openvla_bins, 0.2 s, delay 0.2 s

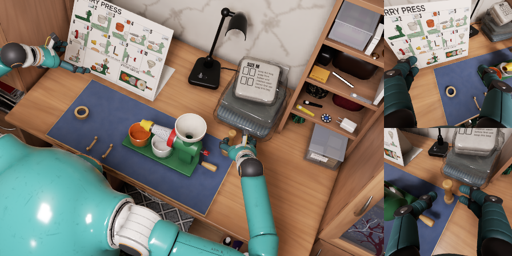R 147 42 1499, -10 -34 94, 99 0 10, 42, tips 0 -30 146, 12 29 146, -12 29 147. L -395 -234 1489, 53 -9 85, 68 65 -35, 118, tips 0 68 145, 12 -67 147, -12 -67 147. Base. Camera 1442, 8 -54 -84

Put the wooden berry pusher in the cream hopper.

128 127 130 128 128 128 84 128 128 128 128 128 128 128 128 128 128 128 128 128 128 128 240 128 128 128 128 128 128 128 128 128 128 128 128
